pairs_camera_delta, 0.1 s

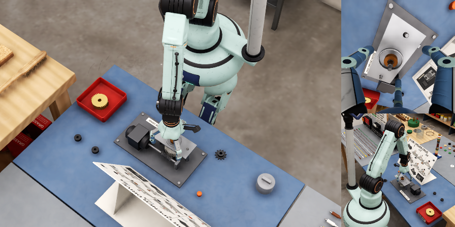R 3 108 1854, 0 55 83, -61 66 -44, 116, tips 0 -66 146, 57 33 147, -57 33 147. Base. Camera 1711, 0 -55 -84

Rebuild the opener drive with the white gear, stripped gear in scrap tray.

position x=+1 y=-15 z=-21 rotation rx=+0.1 ry=+0.0 rz=+0.0 grip=-1 thumb thumb_x=+0 thumb_y=+0 thumb_z=+0 index index_x=+0 index_y=+0 index_z=+0 middle middle_x=+0 middle_y=+0 middle_z=+0 | base forward=+0 left=+0 turn_left=+0.0
